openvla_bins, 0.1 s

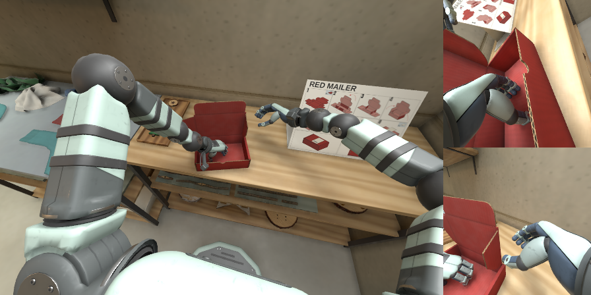R 146 -108 626, -76 37 54, -9 -88 47, 34, tips 13 16 104, 18 63 105, 4 63 105, -10 63 102. L -18 40 719, -5 52 86, -86 41 -29, 50, tips 13 -8 105, 18 -70 105, 3 -71 105, -11 -71 102. Base. Head 14 53. Camera 1394, 0 -60 -80

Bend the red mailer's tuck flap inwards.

126 122 114 139 135 124 107 128 128 128 128 128 128 128 128 128 128 128 128 128 128 128 128 128 128 109 128 128 128 128 128 128 128 128 128 128 128 128 128 128 128 128 128
